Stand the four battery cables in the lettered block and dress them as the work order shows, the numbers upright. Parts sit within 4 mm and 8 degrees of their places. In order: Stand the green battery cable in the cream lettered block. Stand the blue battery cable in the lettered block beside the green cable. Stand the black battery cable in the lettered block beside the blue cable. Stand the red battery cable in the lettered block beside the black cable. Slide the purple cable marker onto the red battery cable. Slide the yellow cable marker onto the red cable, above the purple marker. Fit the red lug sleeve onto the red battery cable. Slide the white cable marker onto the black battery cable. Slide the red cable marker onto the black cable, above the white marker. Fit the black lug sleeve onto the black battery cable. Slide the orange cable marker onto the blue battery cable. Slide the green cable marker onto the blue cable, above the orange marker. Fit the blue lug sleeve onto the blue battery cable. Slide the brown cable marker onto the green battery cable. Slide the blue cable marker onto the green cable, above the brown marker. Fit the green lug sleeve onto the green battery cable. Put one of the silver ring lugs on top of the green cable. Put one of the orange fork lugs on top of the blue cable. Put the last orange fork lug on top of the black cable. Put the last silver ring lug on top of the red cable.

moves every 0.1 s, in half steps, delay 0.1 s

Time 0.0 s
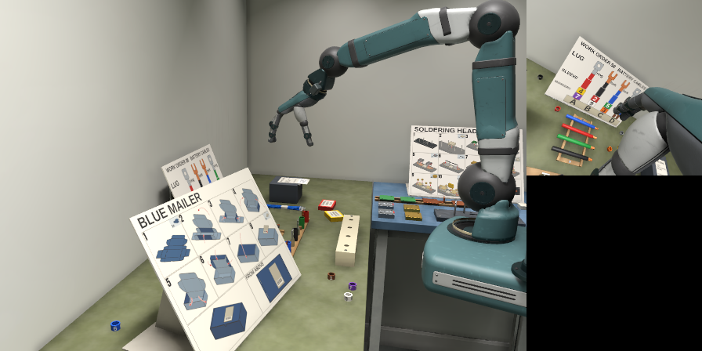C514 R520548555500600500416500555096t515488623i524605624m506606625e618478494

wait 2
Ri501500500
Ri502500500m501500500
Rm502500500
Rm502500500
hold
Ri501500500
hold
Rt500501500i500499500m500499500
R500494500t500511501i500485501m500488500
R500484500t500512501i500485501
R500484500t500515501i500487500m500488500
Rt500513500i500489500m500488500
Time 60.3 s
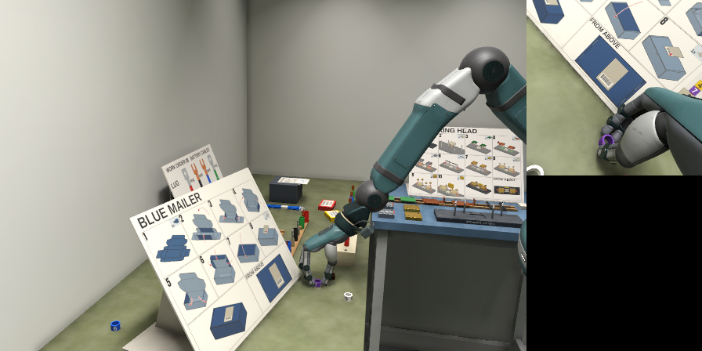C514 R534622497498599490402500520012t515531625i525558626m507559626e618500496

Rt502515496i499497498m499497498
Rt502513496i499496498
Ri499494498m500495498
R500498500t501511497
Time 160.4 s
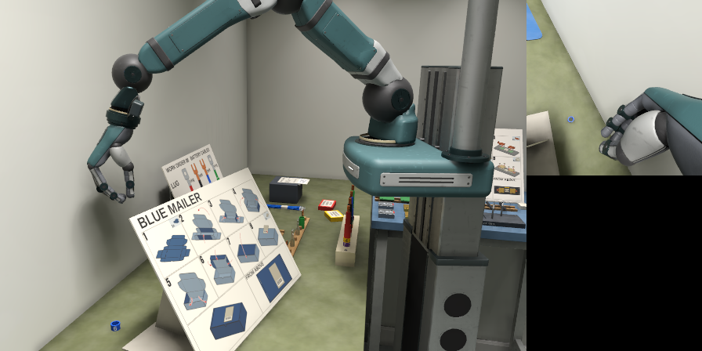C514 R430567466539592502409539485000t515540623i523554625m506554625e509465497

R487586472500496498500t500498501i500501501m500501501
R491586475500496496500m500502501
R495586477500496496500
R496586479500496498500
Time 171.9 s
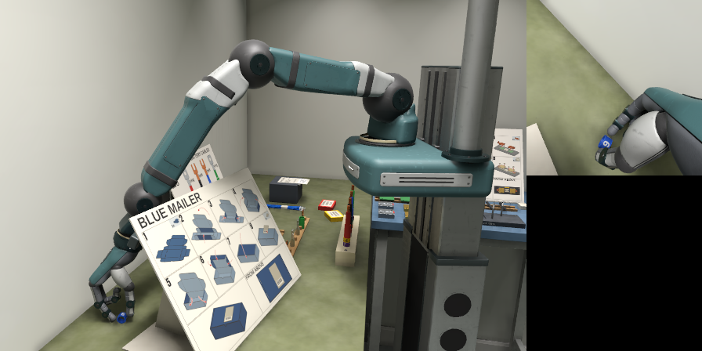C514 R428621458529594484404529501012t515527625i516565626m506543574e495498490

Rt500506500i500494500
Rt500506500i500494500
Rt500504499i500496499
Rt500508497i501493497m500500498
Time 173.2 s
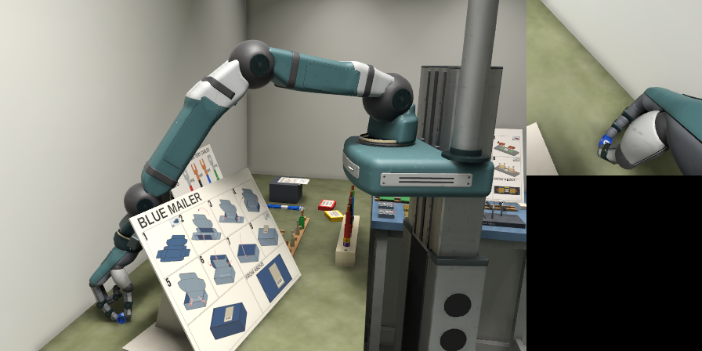C514 R428621458529594484405530501004t515533625i516560625m506544567e495498490

R500494500m500500497
R500488500
R500476500
R502464502m500501498
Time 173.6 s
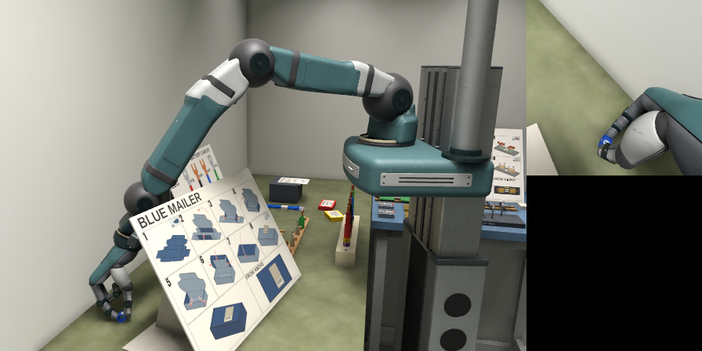C514 R428620458529594484405530501003t515533625i516560625m506544565e496496490

R505440511502500496500
R508422521505498493500
R507412529504492498500
R506414533505486505500
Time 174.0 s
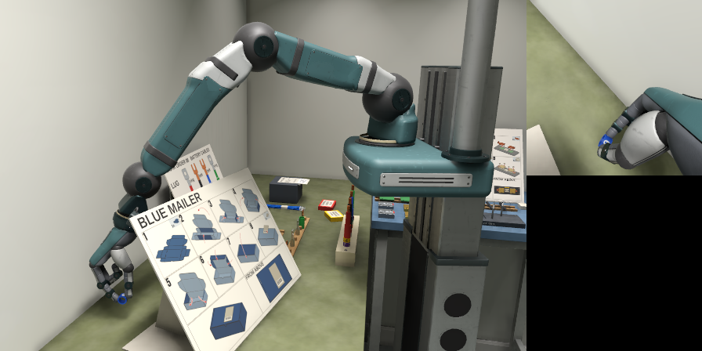C514 R429607461532594486405532501004t515533625i516560625m506545563e499483493

R506414535507480511500
R506414537506476517500
R509416539508476519500
R511418540508476519500
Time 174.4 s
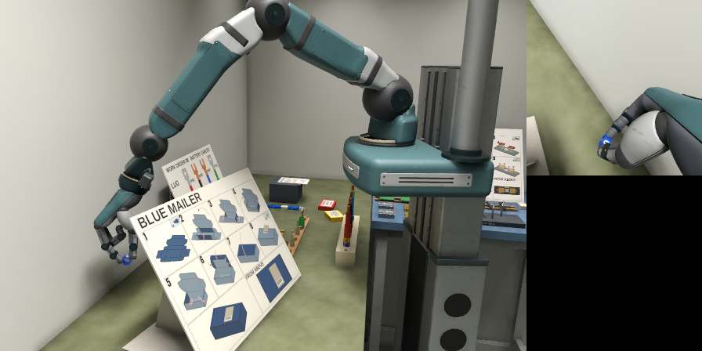C514 R430586470522598496403521486004t515533625i516560625m506545563e507467498

R515420540510476521500
R519420543512478522500
R525422545512478522500
R529424546514478522500
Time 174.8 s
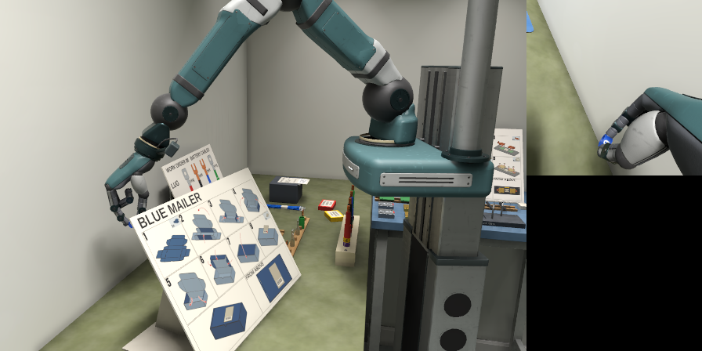C514 R434570479505600505405507471004t515533625i516560625m506545563e518453504

R533426546516478522500
R535428546516478522500
R541432545517480522500
R545436548519480522500
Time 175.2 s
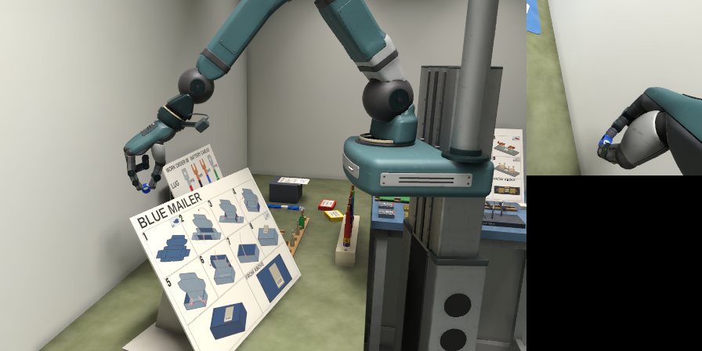C514 R441554489487598516410495456004t515533625i516560625m506545563e533442509

R547438548519480522500
R547442544520482520500
R540456537518486516500
R529472528513490512500
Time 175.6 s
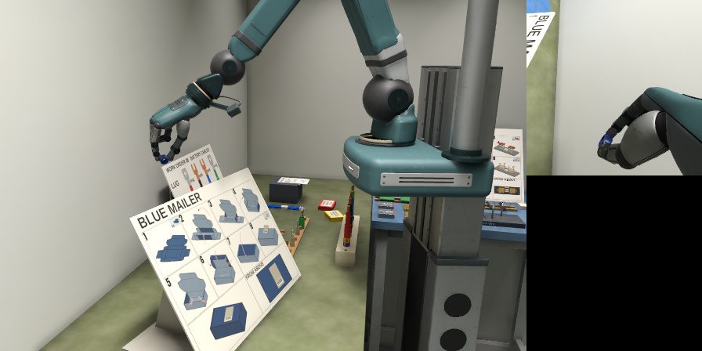C514 R450542498469591527418489444004t515533625i516560625m506545563e549435514

R514486514507496507500
hold
R500500502
hold
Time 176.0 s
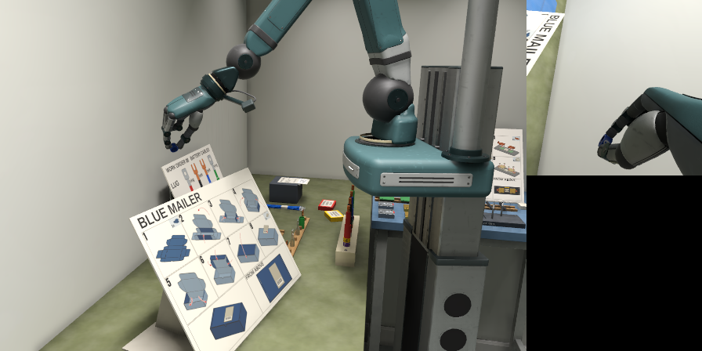C514 R451541500466589529419488442004t515533625i516560625m506545563e553434514

hold
B494500500
B484500500
B472500499
B462500499
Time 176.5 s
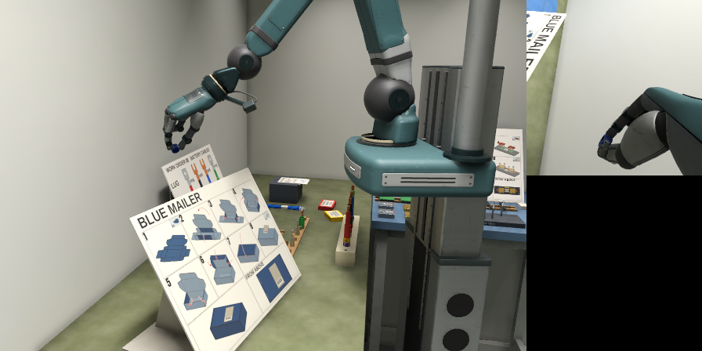C514 R457541500466590529419488442004t515533625i516560625m506545563e558434514

B452500498
B445500498
B438500498
B434500499
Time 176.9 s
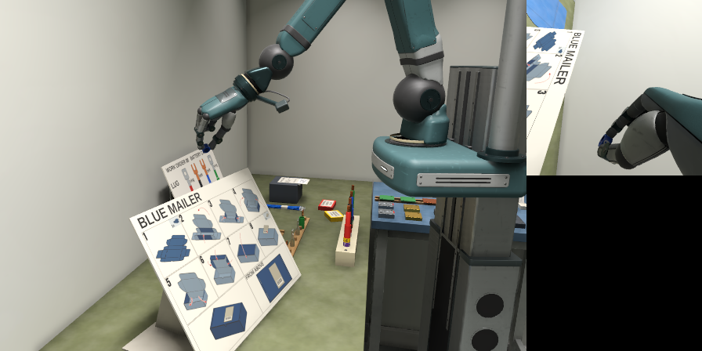C514 R479541500466590529419488442004t515533625i516560625m506545563e581434514

B431500499
B431500499
B432500499
B436500499
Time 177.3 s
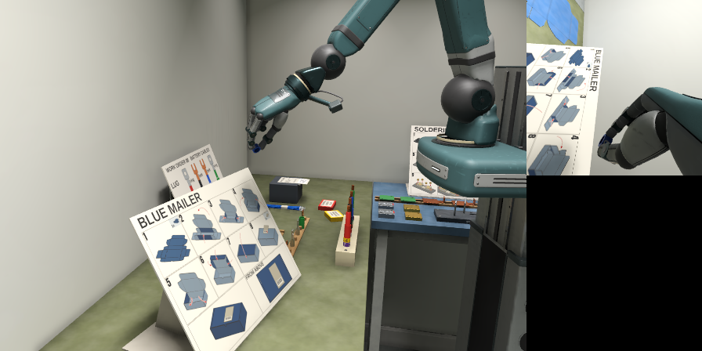C514 R508541499466590529419488443004t515533625i516560625m506545563e610434513

B442500499
B449500499
B458500499
B468500499
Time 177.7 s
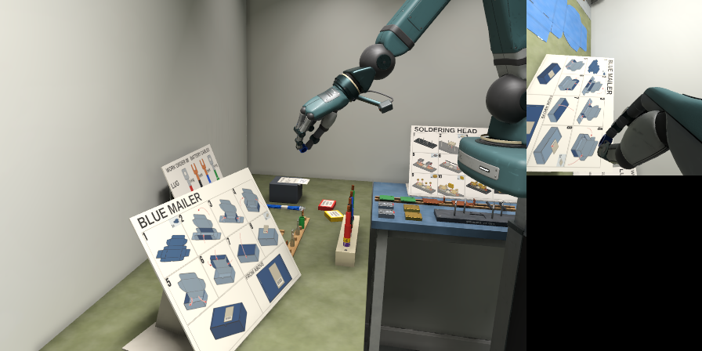C514 R531540499466589529419488443004t515533625i516560625m506545563e632434513

B480500499
B491500500
hold
hold
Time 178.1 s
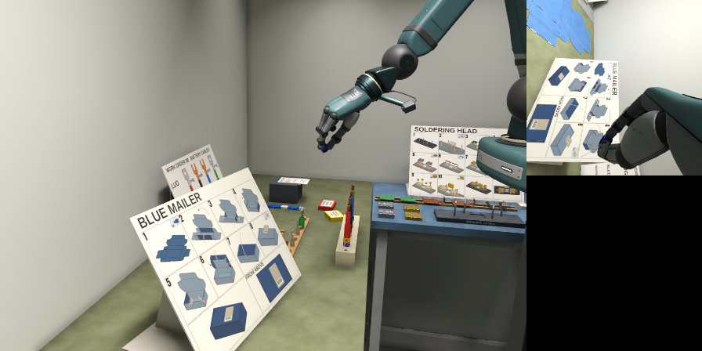C514 R536541499466590529419488443004t515533625i516560625m506545563e637434513

hold
hold
hold
hold
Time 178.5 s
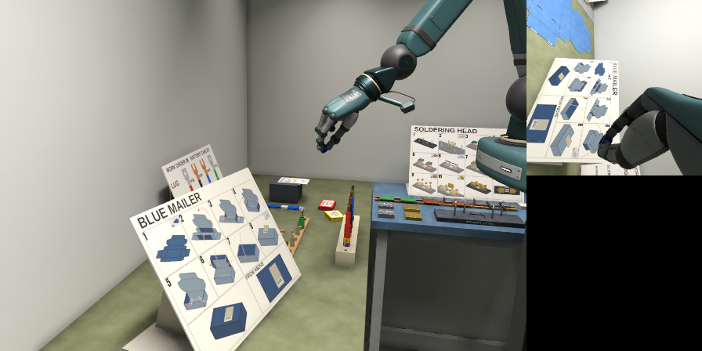C514 R536541499466590529419488443004t515533625i516560625m506545563e637434513

R502522500502498502500
R506546501505494505500
R510576501511488509500
R512598499516484514500
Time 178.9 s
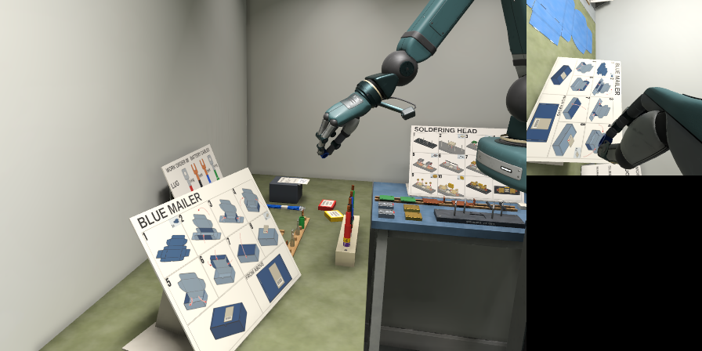C514 R536547499463588531421488440004t515533625i516560625m506545563e630436511

R514612500520482517500
R514614500522480517500
R514614500522480519500
R514614500524480521500
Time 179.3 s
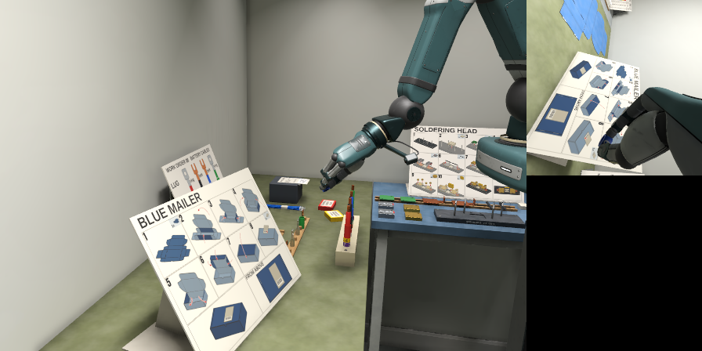C514 R539573499447576538433489427004t515533625i516560625m506545563e607448507

R514616500526482521500
R514616500526482521500
R516614500524484521500
R516614500524486519500
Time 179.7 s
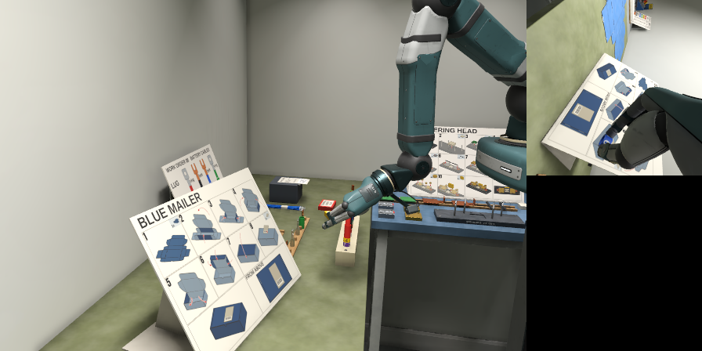C514 R541593500433562542443493418004t515533625i516560625m506545563e585475502

R514612502522488517500
R512604501518490514500
R510572499511494509500t502511497
R506542499
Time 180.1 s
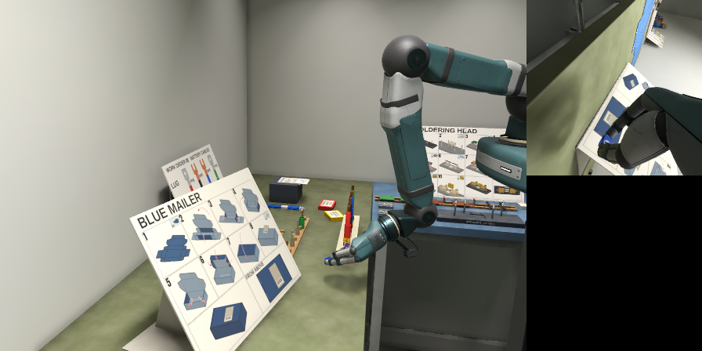C514 R543616500423547543451500413004t515533625i516560625m506545563e575502500

R502524498
R500524500500500500500
R500522500502500502500
R500520500
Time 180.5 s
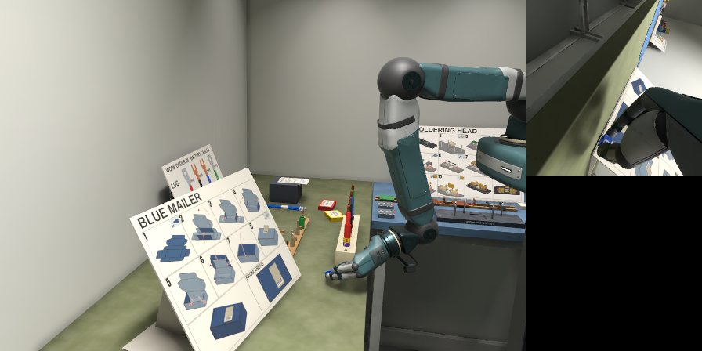C514 R543621500422546543451500413004t516533625i516560626m506545563e575508499

R500512500
Rt501508498i501492498
Rt500503499i500497499
Rt500499500i500501500
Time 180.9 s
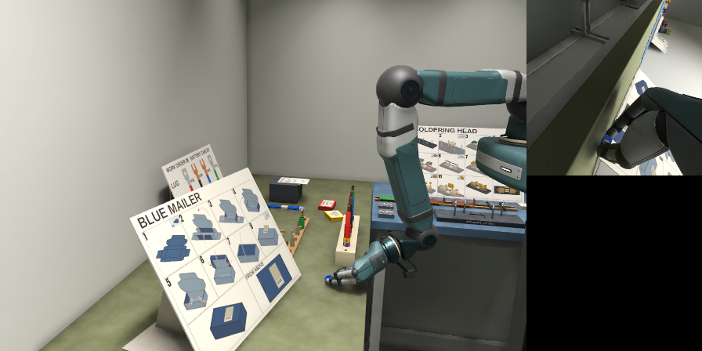C514 R543623500422545543451500413004t516533625i516560626m506545563e575510499

Rt500497500i500503500
Rt500495500i500505500
Rt500491500i500508500m500501503
R500500498500500500500t500494500i500506500m500499504
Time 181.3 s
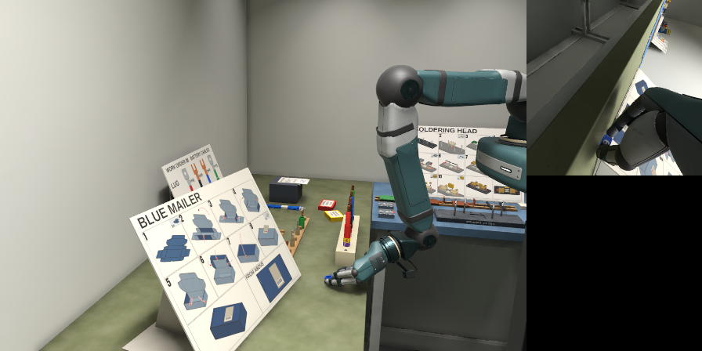C514 R543623500422545543451500413010t516529625i516564626m506545563e575510499

Rm500499508
Rm500499508
Ri499500500
Rm500500502
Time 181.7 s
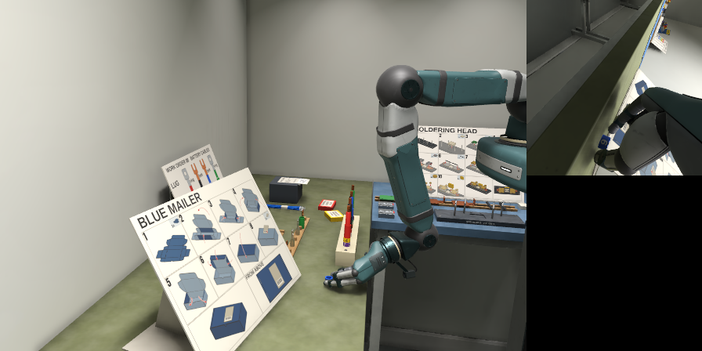C514 R543623500422545543451500413017t516525625i516569626m506543572e575510499

Rm500500502
hold
hold
R500492502
R500484500
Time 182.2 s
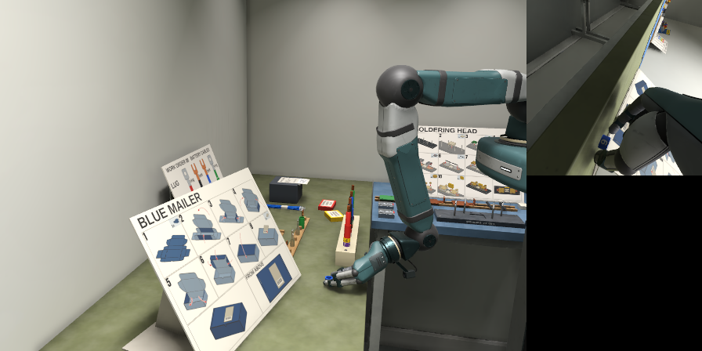C514 R543622500422545543451500413017t515524625i515569626m506543574e575509499

R500482500
R500486500
R500490500
hold
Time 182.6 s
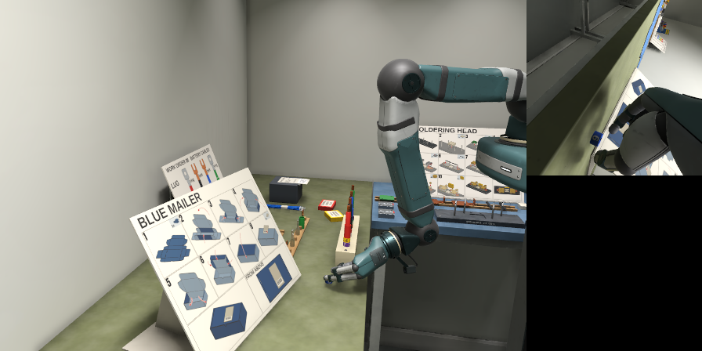C514 R543619500422545543451500413017t515524625i515569626m506543574e575506499

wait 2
Rt500499500i500501500m500500501
Rt499492501i501511501m499501510
Rt499479502i503523502m498514535
Rt500470499i506530499m499542547
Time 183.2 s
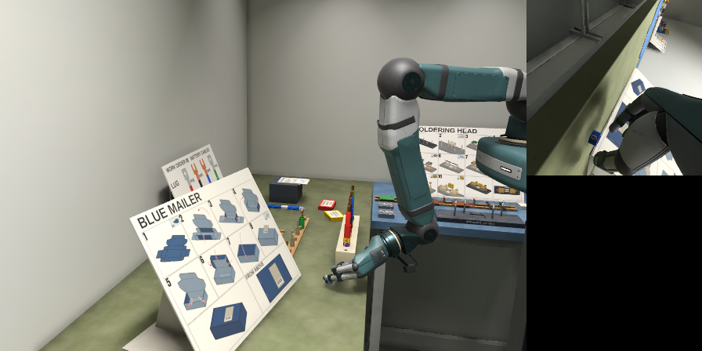C514 R543619500422545543451500413041t515511627i517587628m505548598e575506499

Rt501471497i507524497m500554539
Ri506514496m502547517
Rt500491498m502527503
Rm501513499
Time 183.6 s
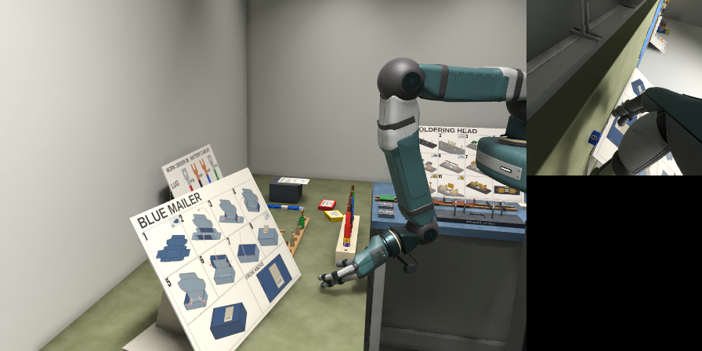C514 R543619500422545543451500413096t515488623i523602626m506603626e575506499

hold
R500498502496502498500t500511502i501491500m500489500
R500494502491506493500m500488500
R498490500483508488500t500514501i500491500m500489500
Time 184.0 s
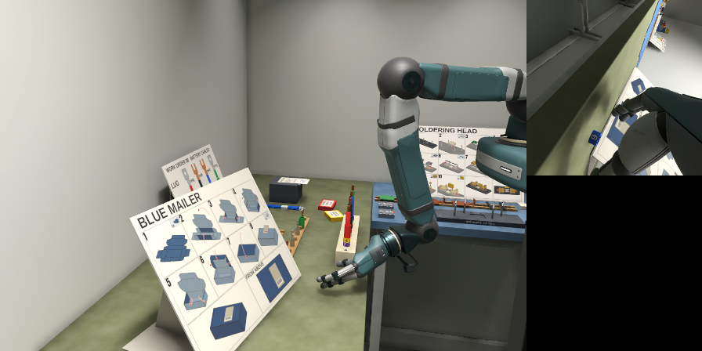C514 R543619500425550543449497414082t515497625i524593626m506595626e575504500

R498486500480512485500t500510500i500492499m500489500
R498486502476514485500t500509500i500490500m500488500
R496484502474516483500t500510500i500490500m500488500
R496484502472518483500t500510500i500489500m500488500
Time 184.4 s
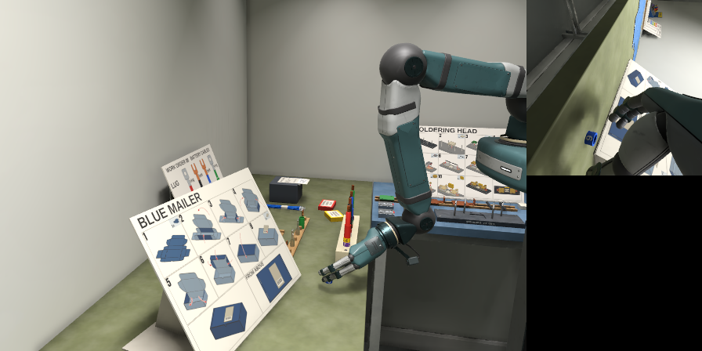C514 R543616500436566540440489421058t515509625i524582626m506582626e576496501

R496486502472520481500t500509500i500489500m500488500
R496488502472520481500t500509500i500488500m500488500
R496486502472520483500t500509500i500494500m500494500
R498488504472522483500t500506500m500499500
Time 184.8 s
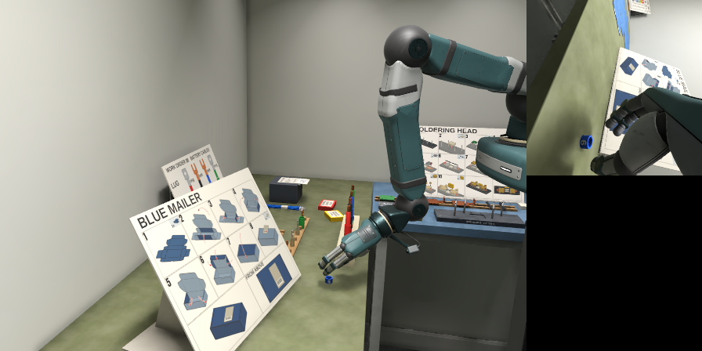C514 R543614500451581533427483434035t515520625i524571626m506570626e579487503

R496488503474522483500t500503499i500496499m500497499
R496488503474522483500t500504500i500498500m500498500
R496488503474524483500t500504499i500497499m500497499
R496488503474524483500t500503500i500499500m500501500
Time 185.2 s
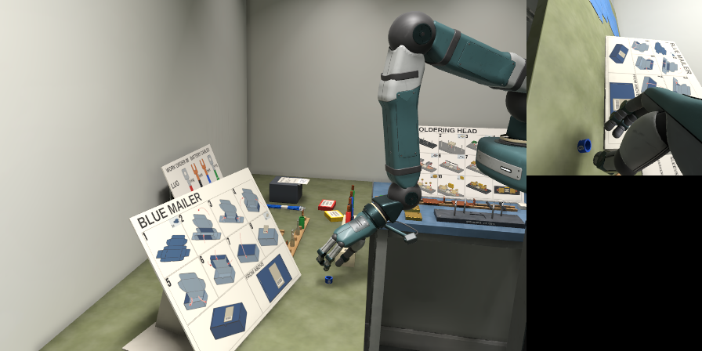C514 R543612500467591524415482451028t515525624i524568625m506568625e581480505

R495488505476526483500i499500500m500501500
R495490505476524483500i500501500
R495492505478524485500
R495492505481522488500
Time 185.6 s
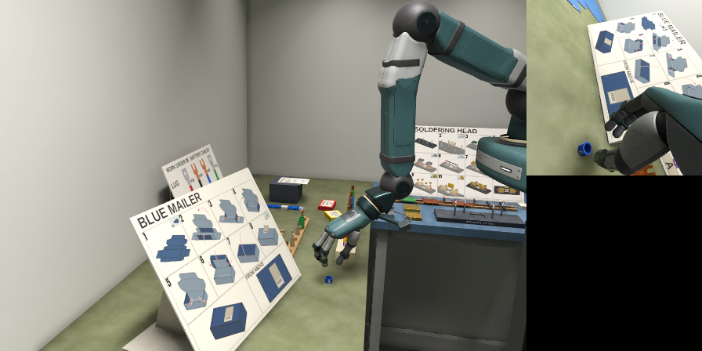C514 R542611501480597514406485468028t515525624i524568625m506569625e584475507

R495494505483520488500
R493496507483522488500
R493502507481526488500
R495506507480528485500
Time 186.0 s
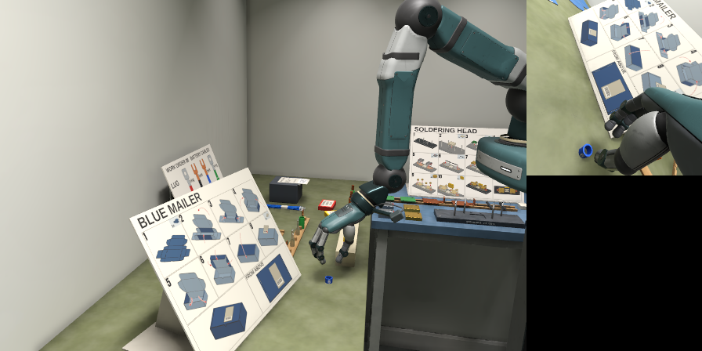C514 R542610502491600501401492489028t515525625i524568625m506569625e585473509

R497510506480528485500
R496508503483524488500
R498510504487520490500
R500506504491512495500
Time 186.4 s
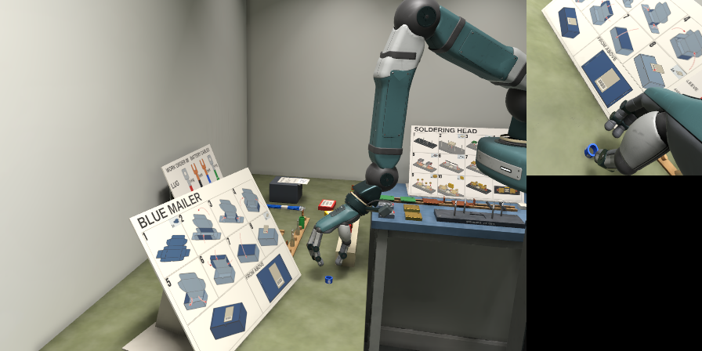C514 R541612502499600491400499504028t515525625i524568625m506569625e584473510

R500502502496506498500
hold
hold
hold
R500512500
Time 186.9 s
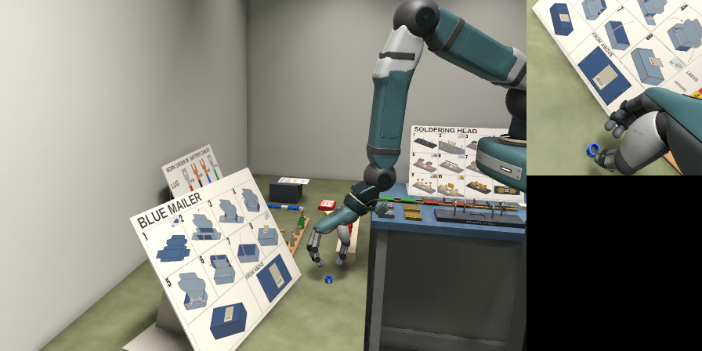C514 R541612502499599490400500507028t515525625i524568625m506569625e584473510

R500524498
R500534496
R500538498t500505500i500496500m500495500
R500534498
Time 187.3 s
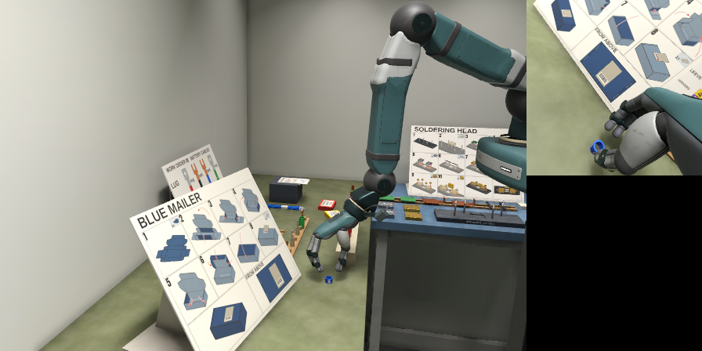C514 R541619502500599489400500507027t516526625i524568625m506568625e581479510

R500528500t500505500m500495500
Rt500505500i500496500m500495500
Ri500496500m500495500
R502502500t499505500i500496500m500495500
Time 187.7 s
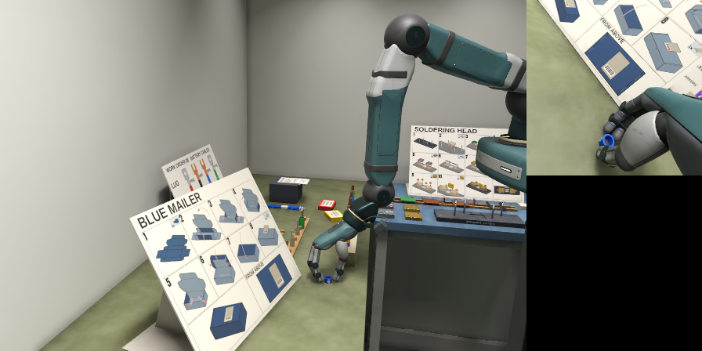C514 R541622502499599489400500507015t516532625i524563625m506561625e580483510

Rt499505500i500496500m500495500
Rt500500499i500498500m500501500
Rt500505498m500498499
Rt501510497i499498499m500497498
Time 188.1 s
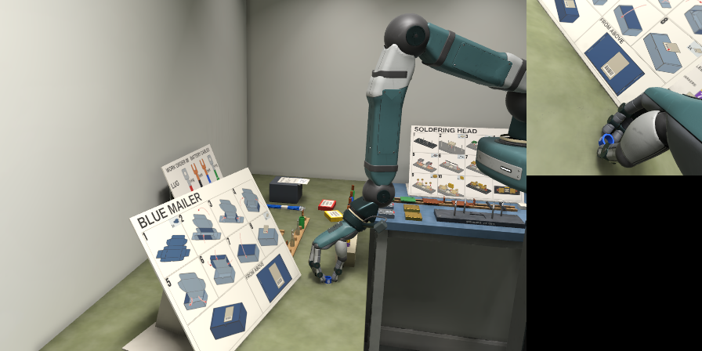C514 R541622502499599489400500507013t515532625i524561625m506560625e580483510

Rt501513496i499496498m500495498
R502498498t501511497
R502480498i499495498m499494498
R500458500
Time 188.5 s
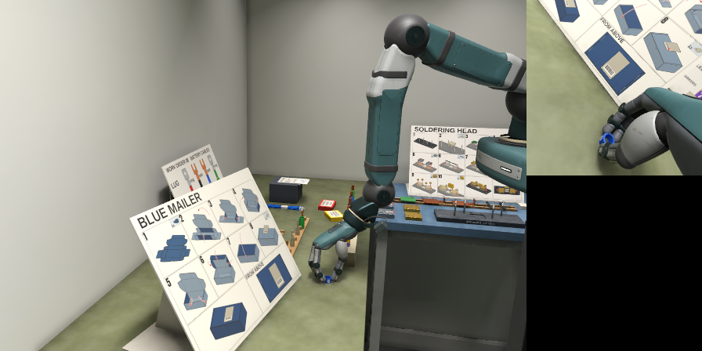C514 R541621502499599489400500507011t515535624i524561625m507560625e580481510

R498428500i499495499
R500408500
R501396506
R506394517500504500500
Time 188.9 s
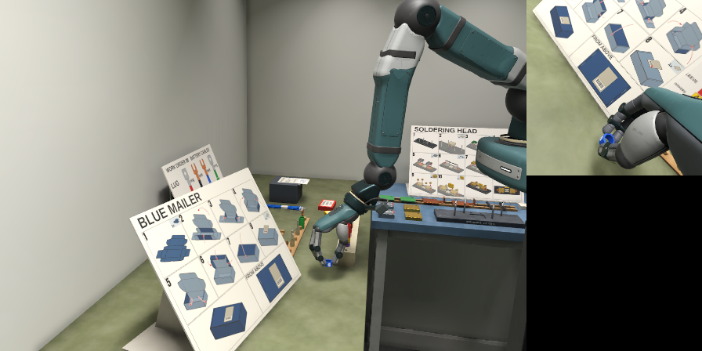C514 R541606502499599489400500507011t515534624i524561625m506559625e590465511

R514404536500508500500
R521418557500514498500
R527436578500520498500
R532452590500524500500
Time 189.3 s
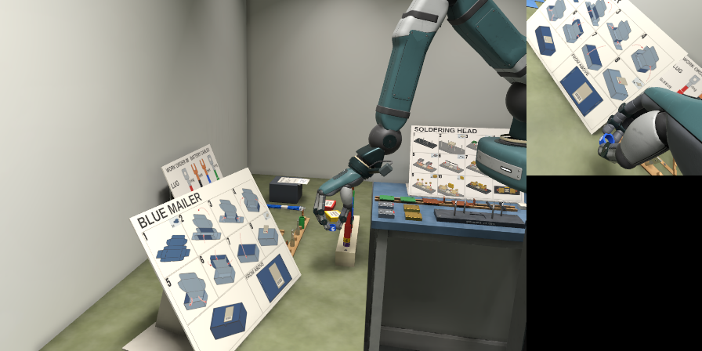C514 R545587511499599489401500514011t515534624i524561625m506559625e604450517

R535466599500526500500
R536478603500526500500
R536484607502528498500
R537488609500528498500
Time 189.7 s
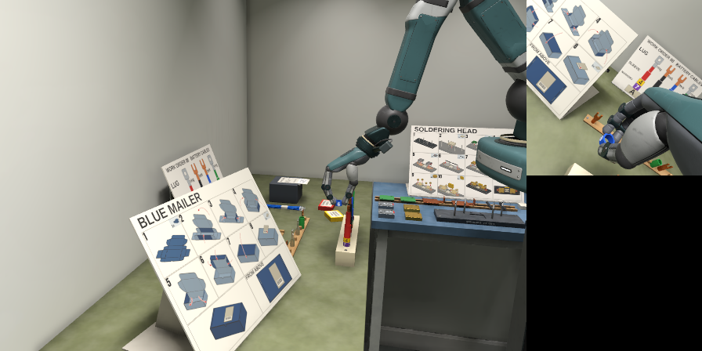C514 R552580533496599490406500535011t515534624i524561625m506559625e612445526

R540490607500530500500
R539490609502530500500
R537490609502530500500
R537490609502530500500
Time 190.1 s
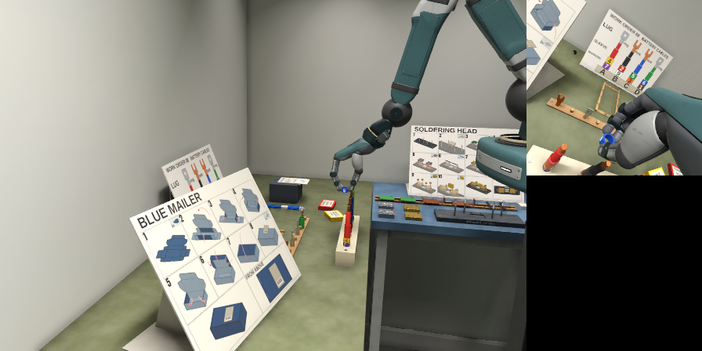C514 R559578552494599491414500552011t515534624i524561625m506559625e618443534

R539490609502530500500
R539492609500528498500
R538502605500526498500
R535514597502524500500
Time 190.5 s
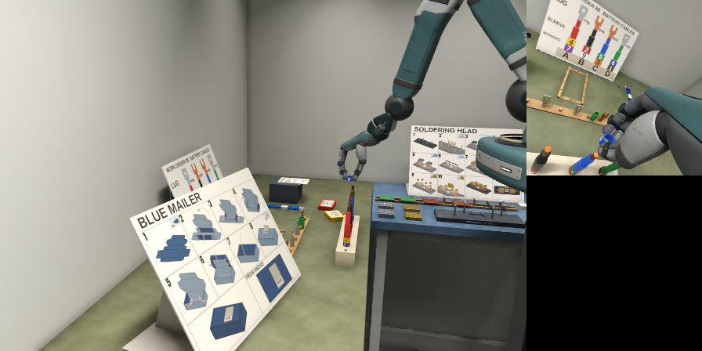C514 R567576575493599492429500570011t515534624i524561625m506559625e623443541

R524528567502516500500
R514534536
R506526515502502500500
R503510506500502500500
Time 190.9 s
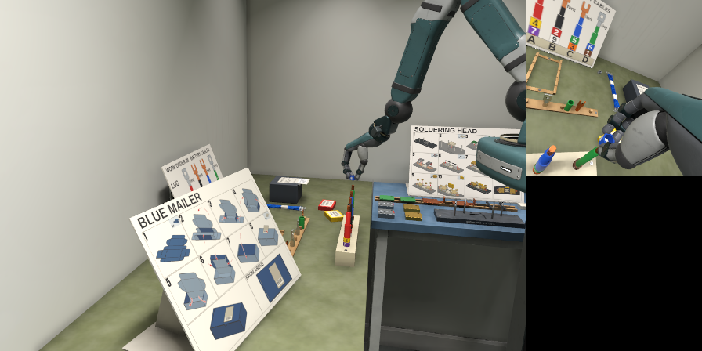C514 R571581584492599493434500575011t515534624i524561625m506559625e620447548

hold
hold
R502502500
R502504500502498500500
